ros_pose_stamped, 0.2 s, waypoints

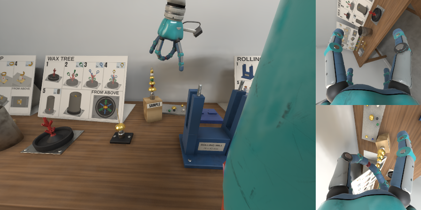R 389 -455 256, 32 -16 -93, 15 98 -12, 7, tips 0 -10 111, 80 0 120, 0 10 111, -80 0 120. L 387 241 323, 62 -54 -57, -78 -49 -38, 126, tips 0 73 123, 73 0 123, 0 -73 123, -73 0 123. Base. Head -53 26. Camera 132 -73 286, 55 -71 -44, -79 -61 0
right_pose: {position: {x: 0.3888, y: -0.4545, z: 0.2556}, orientation: {x: 0.065, y: 0.981, z: -0.071, w: 0.167}}
right_gripper: {position: 0.0067}
right_thumb: {thumb_x: 0.0000, thumb_y: -0.0097, thumb_z: 0.1114}
right_index: {index_x: 0.0796, index_y: 0.0000, index_z: 0.1198}
right_middle: {middle_x: 0.0000, middle_y: 0.0105, middle_z: 0.1109}
right_ring: {ring_x: -0.0801, ring_y: 0.0000, ring_z: 0.1198}
left_pose: {position: {x: 0.3866, y: 0.2412, z: 0.3231}, orientation: {x: 0.732, y: -0.500, z: 0.459, w: 0.054}}
left_gripper: {position: 0.1261}
left_thumb: {thumb_x: 0.0000, thumb_y: 0.0727, thumb_z: 0.1231}
left_index: {index_x: 0.0728, index_y: 0.0000, index_z: 0.1231}
left_middle: {middle_x: 0.0000, middle_y: -0.0728, middle_z: 0.1231}
left_ring: {ring_x: -0.0728, ring_y: 0.0000, ring_z: 0.1231}
base: {forward: 0.0000, left: 0.0000, turn_left: 0.000}
head: {pan: -0.918, tilt: 0.455}

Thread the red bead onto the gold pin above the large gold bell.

right_pose: {position: {x: 0.4094, y: -0.3592, z: 0.2658}, orientation: {x: -0.039, y: 0.994, z: -0.023, w: 0.099}}
right_gripper: {position: 0.0000}
right_thumb: {thumb_x: 0.0000, thumb_y: -0.0069, thumb_z: 0.1093}
right_index: {index_x: 0.0792, index_y: 0.0000, index_z: 0.1200}
right_middle: {middle_x: 0.0000, middle_y: 0.0048, middle_z: 0.1073}
right_ring: {ring_x: -0.0800, ring_y: 0.0000, ring_z: 0.1197}
left_pose: {position: {x: 0.3872, y: 0.2405, z: 0.3230}, orientation: {x: 0.732, y: -0.500, z: 0.459, w: 0.054}}
base: {forward: -0.0001, left: 0.0000, turn_left: -0.001}
head: {pan: -0.913, tilt: 0.454}
